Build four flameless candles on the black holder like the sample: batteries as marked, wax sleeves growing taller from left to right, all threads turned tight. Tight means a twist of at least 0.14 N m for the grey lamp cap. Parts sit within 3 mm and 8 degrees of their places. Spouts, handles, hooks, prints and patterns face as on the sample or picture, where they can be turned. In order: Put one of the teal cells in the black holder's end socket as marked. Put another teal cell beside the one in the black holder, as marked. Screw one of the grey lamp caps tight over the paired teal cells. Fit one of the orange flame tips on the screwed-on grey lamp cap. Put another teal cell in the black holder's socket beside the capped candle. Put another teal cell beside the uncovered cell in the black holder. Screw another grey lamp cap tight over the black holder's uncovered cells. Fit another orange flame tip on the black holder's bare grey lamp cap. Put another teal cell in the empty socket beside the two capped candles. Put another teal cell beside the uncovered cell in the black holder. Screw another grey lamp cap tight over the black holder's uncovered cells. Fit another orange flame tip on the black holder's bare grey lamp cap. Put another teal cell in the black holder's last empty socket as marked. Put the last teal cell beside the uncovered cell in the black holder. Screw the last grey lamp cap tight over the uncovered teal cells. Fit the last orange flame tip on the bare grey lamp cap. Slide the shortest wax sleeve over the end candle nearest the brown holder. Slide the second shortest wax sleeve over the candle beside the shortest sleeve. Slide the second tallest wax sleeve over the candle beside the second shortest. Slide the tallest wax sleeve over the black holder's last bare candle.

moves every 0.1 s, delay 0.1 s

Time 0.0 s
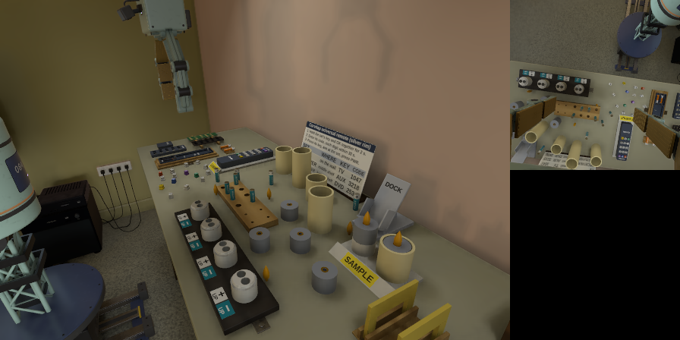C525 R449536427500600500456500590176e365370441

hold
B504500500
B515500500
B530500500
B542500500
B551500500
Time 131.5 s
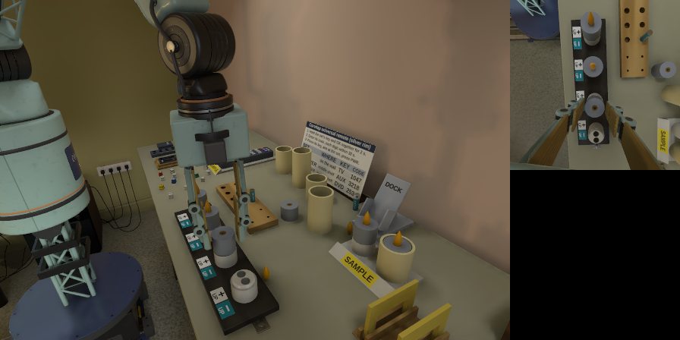C525 R479587365500600500596500527055e419408402

R500500500500460500500
R500500500500460500500
R500500500500460500500
R500500500500460500500
R500500499499461500500
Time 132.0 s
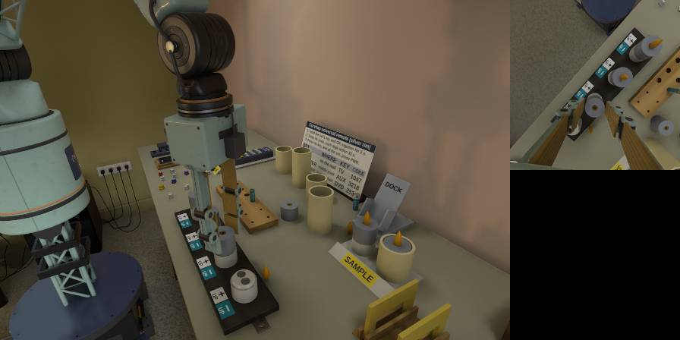C525 R479587365500600500543499590055e419408402

R500500499499473500500
R500500500500489500500
hold
R500500500500501500488
hold
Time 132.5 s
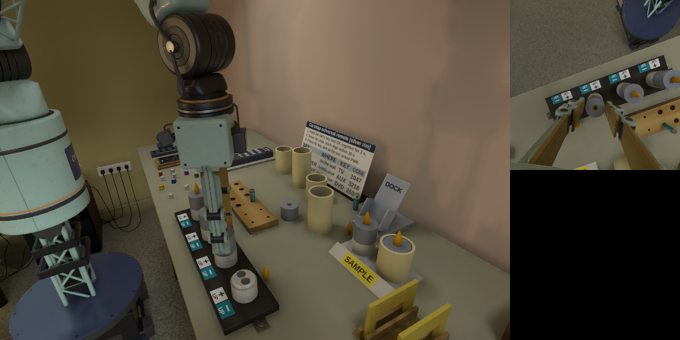C525 R479587364500600500504500600055e419408402

hold
hold
hold
hold
R500501500500508500500
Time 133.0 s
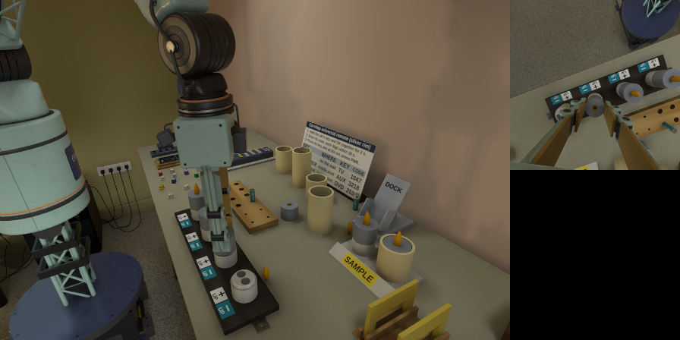C525 R479587365500600500505500600045e419408402

R500501500500518500500
R500501500500528500500
R500501500500536500500
R500501500500540500500
R500501500500540500500
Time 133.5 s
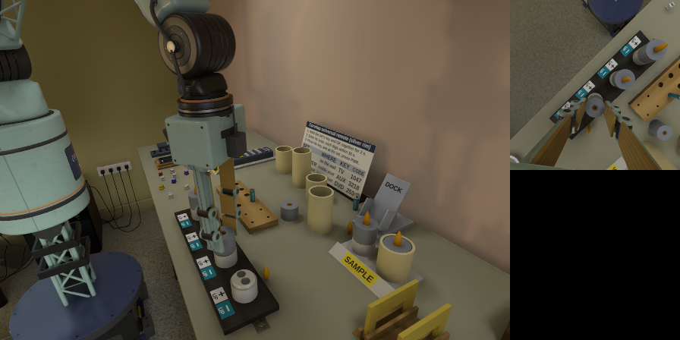C525 R479587364500600500551500586045e419408403

R500501500500540500500
R500501500501539500500
R500501500501540500500
R500501500500540500500
R500501500500540500500
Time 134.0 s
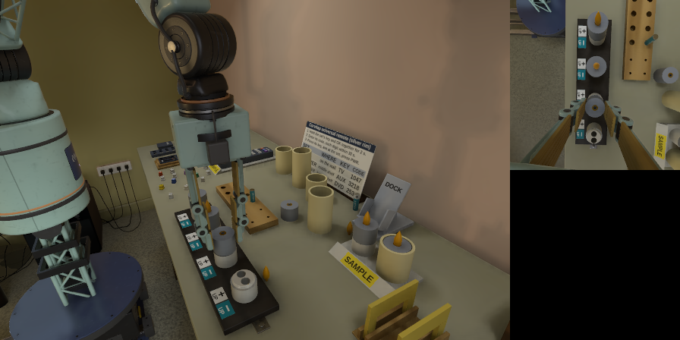C525 R479587364500600500597500526045e419408402

R500501500500540500500
R500501500500540500500
R501501500500540500500
R501501500500540499500
R501501500500540499500
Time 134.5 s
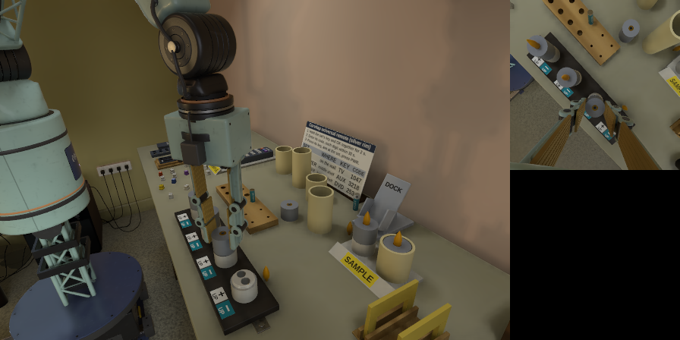C525 R479587364500600500591500458045e419408402

R501501500500540500500
R501501500500540500500
R501501500500540499500
R501501500500540499500
R501501500500539499500
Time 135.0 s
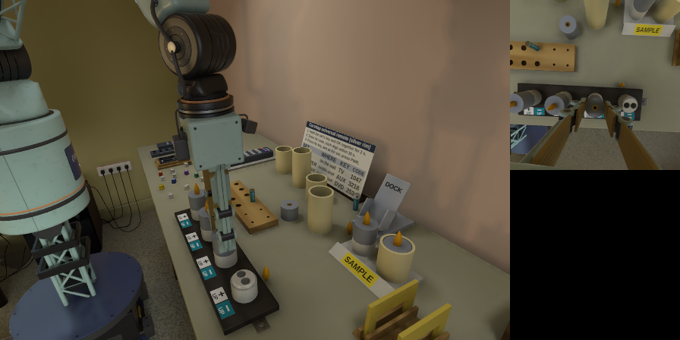C525 R478587365500600500528500404045e419408402

R501501500500539499500
R501501500500540500500
R501500500500533500510
R501500500500516499508
hold
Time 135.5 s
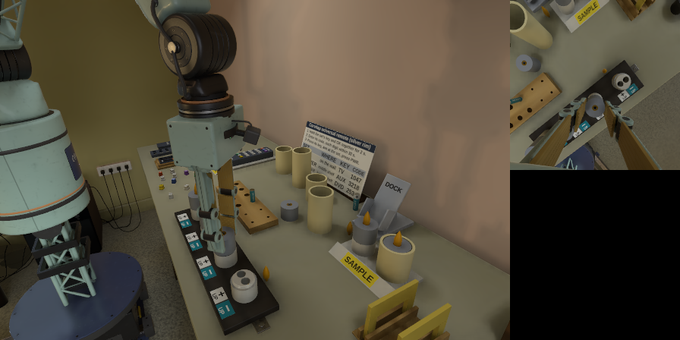C525 R478587365500600500465500406045e419408402

R501500499500500500500
hold
R500500500
R500500500500492500500
R500500500500476500500
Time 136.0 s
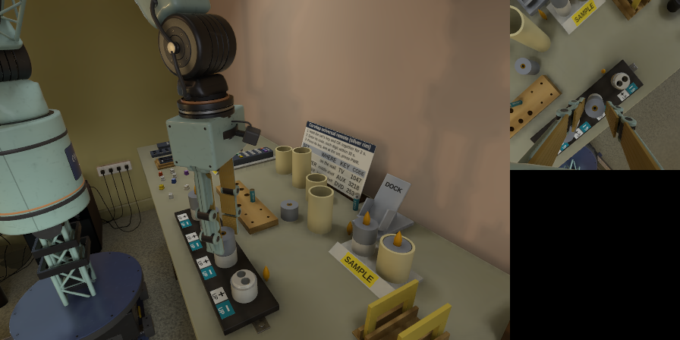C525 R479587364500600500463500407054e419408402

R500500500500464500500
R500500500500461500500
R500500500500461500500
R500500500500461500500
R500500500500460500500
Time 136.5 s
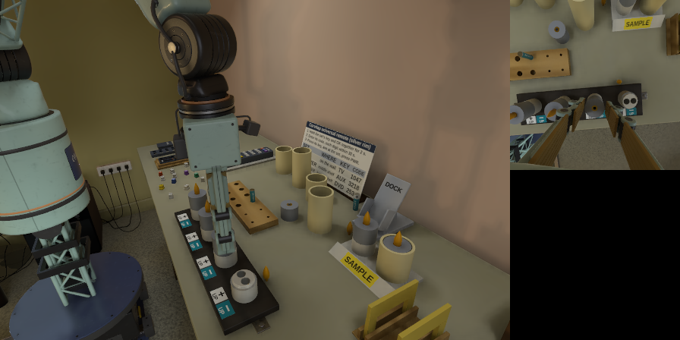C525 R479587364500600500530500405054e419408402

R500500500500461500500
R500500500500461500500
R500500500500461500500
R500500500500461500500
R500500500500461500500
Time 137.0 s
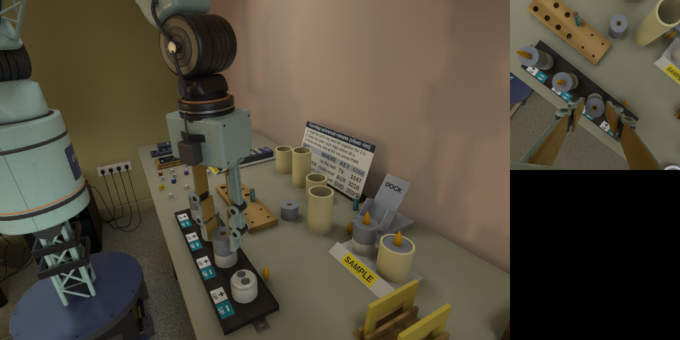C525 R479587364500600500587500451054e419408402

R500500500500460500500
R500500500500461500500
R500500500500461500500
R500500500500461500500
R500500500500461500500
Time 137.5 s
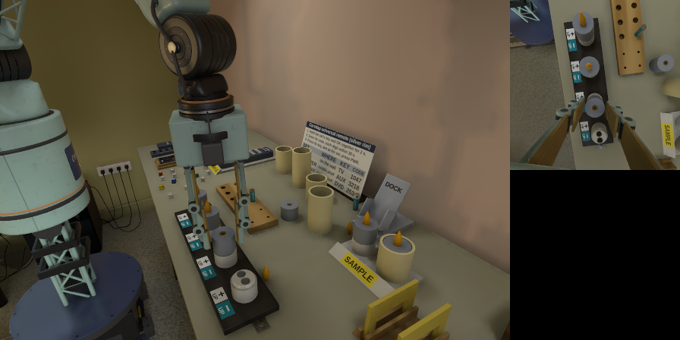C525 R479587364500600500597500525054e419408402

R500500500500461500500
R500500500500460500500
R500500500500460500500
R500500500500461500500
R500500500500461500500
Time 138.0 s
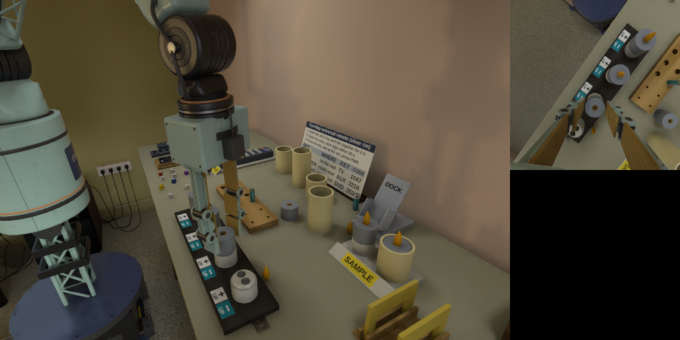C525 R479587364500600500552500585054e419408402

R500500500500461500500
R500500500500461500500
R500500500500461500500
R500500500500469500500
R500500500500485500500
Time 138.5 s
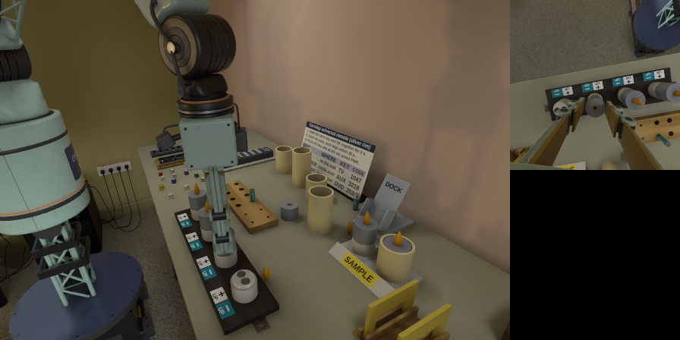C525 R479587365500600500481500598054e419408402

R500500500500496500500
hold
R500500500500501500489
hold
hold
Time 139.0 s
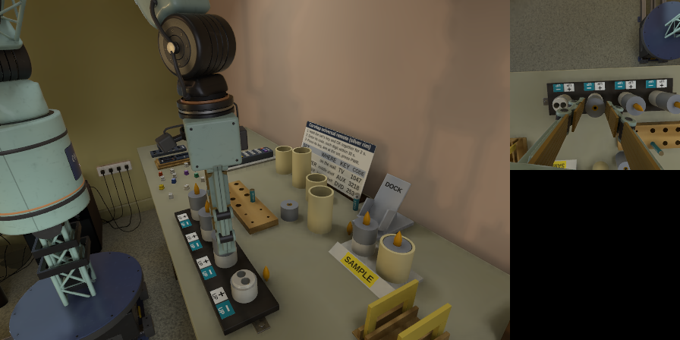C525 R479587365500600500474500596054e419408402

hold
hold
hold
hold
hold
R500500500500503500500
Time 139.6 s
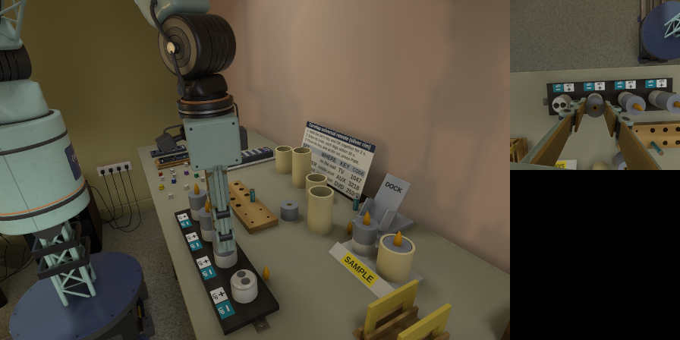C525 R479587365500600500474500596045e419408402

R500501500500511500500
R500501500500522500500
R500501500500532500500
R500501500500538500500
R500501500500539500500
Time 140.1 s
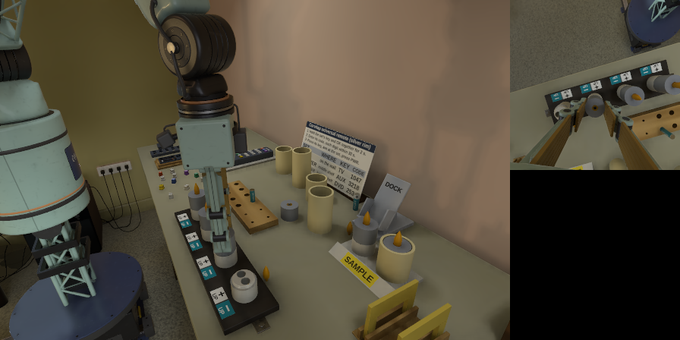C525 R479587365500600500505500600045e419408402

R500501500500539500500
R500501500500540500500
R500501500500540500500
R500501500500539500500
R500501500500539500500
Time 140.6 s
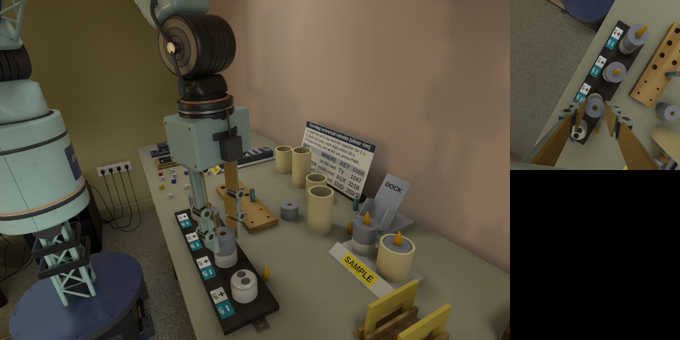C525 R479587364500600500567500574045e419408402

R500501500500540500500
R500501500500540500500
R500501500500539500500
R500501500500539500500
R501501500500540500500
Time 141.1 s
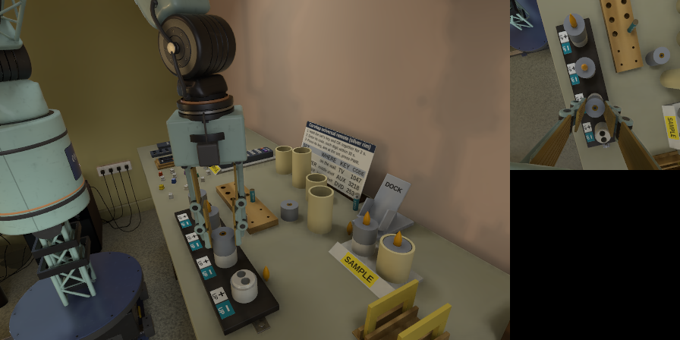C525 R479587364500600500600500507045e419408402

R501501500500540500500
R501501500500539500500
R501501500500539500500
R501501500500540500500
R501500500500540500500
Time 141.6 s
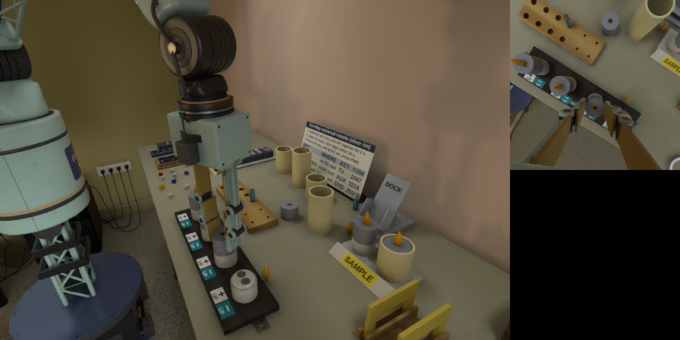C525 R479587364500600500577500436045e419408402

R501500500500540499500
R501500500500539499500
R501500500500538500500
R500500500500526500500
R499500500500511500500
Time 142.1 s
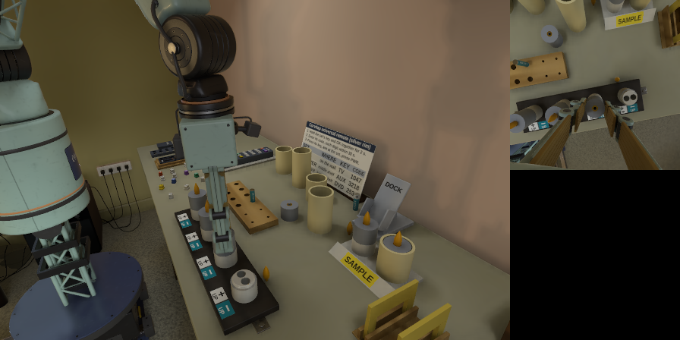C525 R479588365500600500505500400046e420408403

hold
R500500500
R500500500500501500510
hold
hold
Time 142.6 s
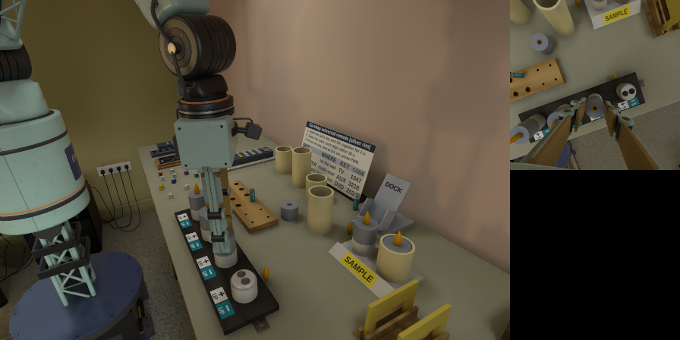C525 R479588365500600500496500400046e419408402

hold
hold
hold
R500493500
R501485500500498500500
R503477501500492500500
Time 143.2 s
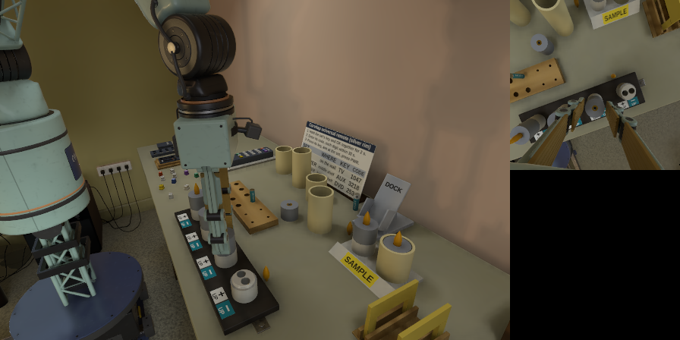C525 R479587365500600500496500400056e419407403

R507474502500486500467
R515474505500483501500
R522476507500482501500
R526482508501482501500
R528483509501483500500
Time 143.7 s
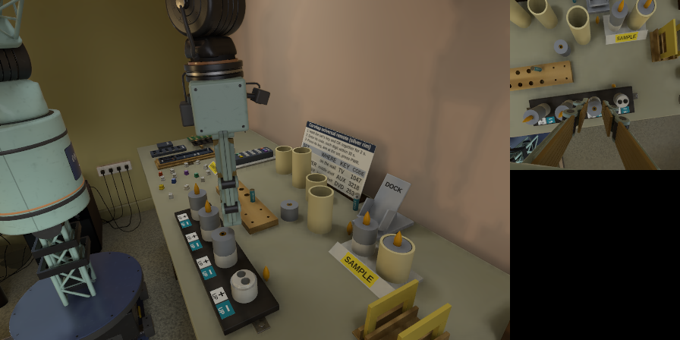C525 R484574366500600499517499402036e417401408

R530485509500483499500
R530487510500483499500
R530488509500483500500
R530488509500482500500
R531488510500482499500
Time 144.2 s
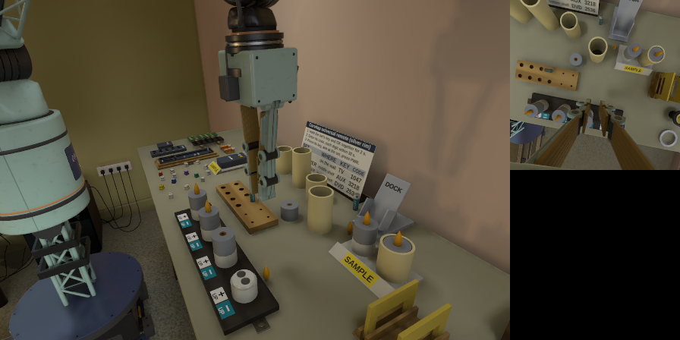C525 R501565371499600500552500415023e422404413

R530487509500483499500
R530488509500483499500
R531488510500483499500
R531488509500483499500
R530488509500483499500
